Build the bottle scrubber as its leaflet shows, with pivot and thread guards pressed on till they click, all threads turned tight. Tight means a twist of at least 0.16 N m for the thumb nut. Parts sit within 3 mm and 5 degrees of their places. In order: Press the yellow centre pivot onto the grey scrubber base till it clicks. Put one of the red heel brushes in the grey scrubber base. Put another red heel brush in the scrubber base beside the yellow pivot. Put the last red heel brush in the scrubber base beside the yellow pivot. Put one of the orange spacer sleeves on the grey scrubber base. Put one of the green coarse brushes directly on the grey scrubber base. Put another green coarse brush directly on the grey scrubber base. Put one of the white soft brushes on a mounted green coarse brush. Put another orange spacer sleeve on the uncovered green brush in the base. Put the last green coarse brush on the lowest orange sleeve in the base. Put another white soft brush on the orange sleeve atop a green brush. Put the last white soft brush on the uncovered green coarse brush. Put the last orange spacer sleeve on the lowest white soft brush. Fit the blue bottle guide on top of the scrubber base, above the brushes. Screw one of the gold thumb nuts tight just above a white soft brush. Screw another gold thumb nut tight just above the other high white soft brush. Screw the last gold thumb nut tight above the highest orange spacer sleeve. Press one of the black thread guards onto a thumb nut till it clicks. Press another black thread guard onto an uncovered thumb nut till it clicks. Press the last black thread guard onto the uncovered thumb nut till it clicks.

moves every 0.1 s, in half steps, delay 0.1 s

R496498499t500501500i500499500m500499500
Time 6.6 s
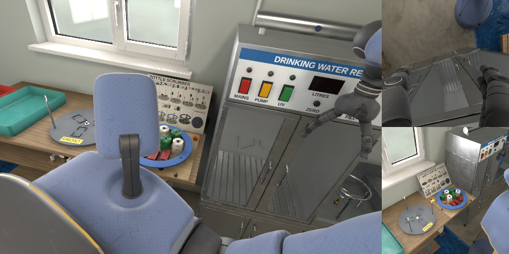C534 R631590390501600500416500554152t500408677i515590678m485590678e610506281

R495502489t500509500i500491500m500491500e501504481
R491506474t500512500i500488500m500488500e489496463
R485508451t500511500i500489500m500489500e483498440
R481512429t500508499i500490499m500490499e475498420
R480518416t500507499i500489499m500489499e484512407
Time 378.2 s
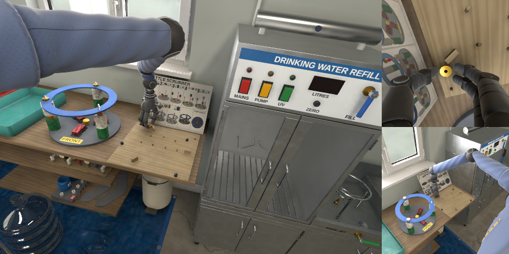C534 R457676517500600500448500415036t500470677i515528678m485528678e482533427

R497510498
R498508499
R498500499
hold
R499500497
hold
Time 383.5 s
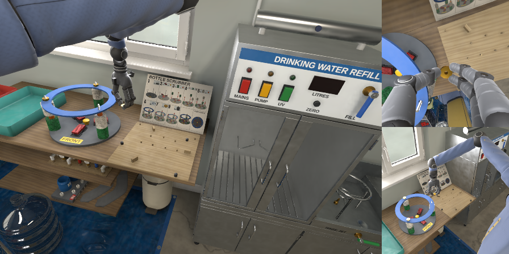C534 R425631492500600501587500451017t500478676i515518678m485518678e490497419

R473468479500464500500e488468499
R471470478498464499500
R471468478498464499500
R473470479500464500500
R473470479499464502500
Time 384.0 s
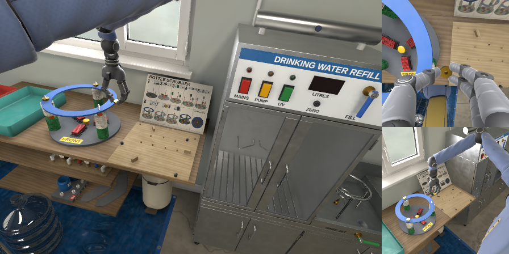C534 R418622487500600501599500484017t500478676i515518678m485518678e487488419

R474472478497466501500
R473474479500466500500
R471476478500464500500e498492499
R473480479500464500500e503508499
R473484479499464502500e499504502
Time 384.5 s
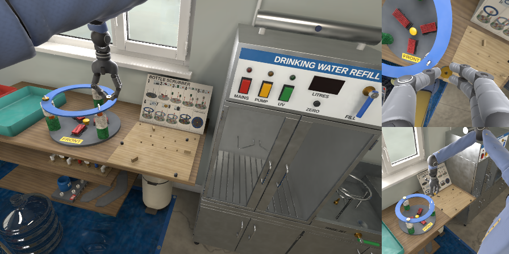C534 R411615481500600501598500519017t500478676i515518678m485518678e487485418

R474490478497464501500
R471496478500464500500
R473520479500468500500
R478538483500472500500
R488542489500484500500
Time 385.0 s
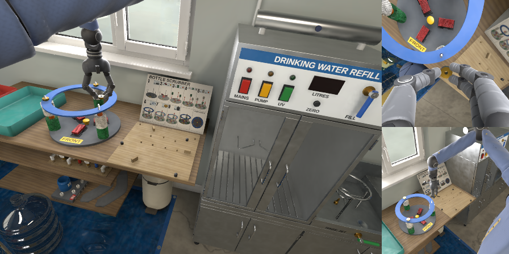C534 R404616476500600500587500550017t500478676i515518678m485518678e484486420

R494534494500494500500
R498518496
hold
hold
hold
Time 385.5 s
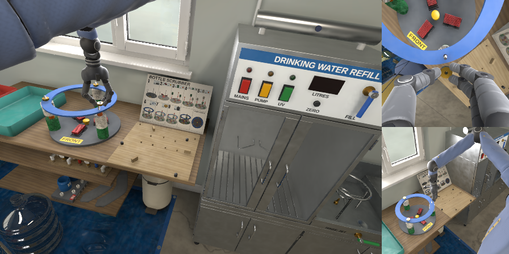C534 R403622475500600500584500554017t500478676i515518678m485518678e483488422

R494500501
R491500506
R490500508
R491500506
R491500506
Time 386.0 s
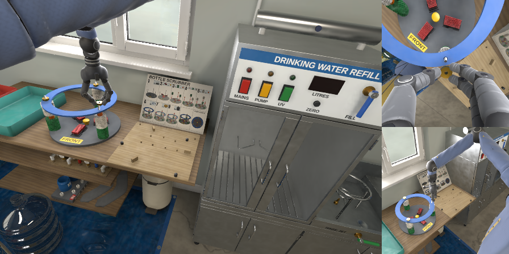C534 R402622477500600500584500554017t500478676i515518678m485518678e481488423

R491500506
R491500506
R491500506
R490500508
R490500508
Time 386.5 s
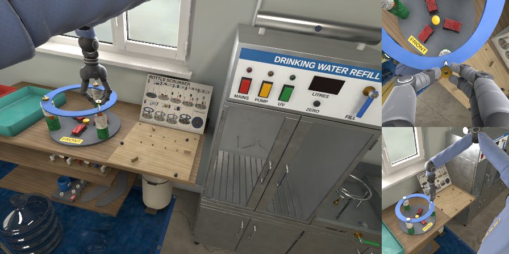C534 R400622480500600500584500554017t500478676i515518678m485518678e479489424

R491500506t500507498i500493498m500493498
R493502503
R494504501
R496506499
R497510498
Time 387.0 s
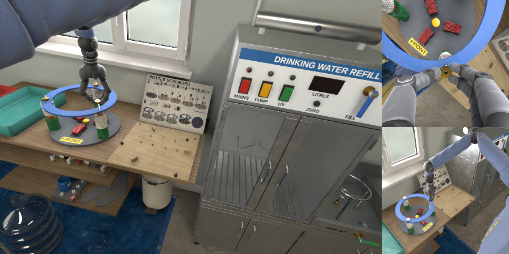C534 R398623481500600500584500554017t500478677i515518678m485518678e477489426

R497510498
R498510499
R499510497
R498512496
R497510498
